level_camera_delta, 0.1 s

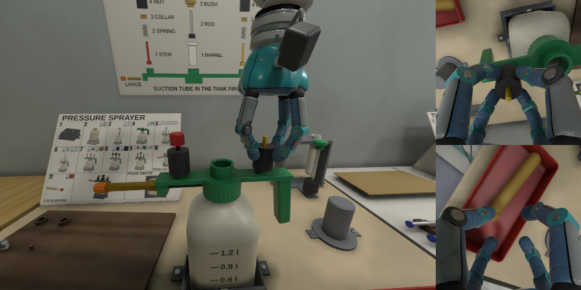R 332 210 106, -46 89 4, 10 1 100, 43, tips 0 -29 123, 28 0 123, 0 28 123, -28 0 123. L 68 71 211, -1 100 0, -79 -1 -61, 30, tips 0 21 124, 22 0 123, 0 -22 123, -22 0 124. Base. Head 2 17. Camera 319, 0 30 96, 100 0 0

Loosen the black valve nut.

R500500500500500500501i500500500m500500500r499500500 L500499500500486500482t500494500i494500500m500505500r506500500 B500500500
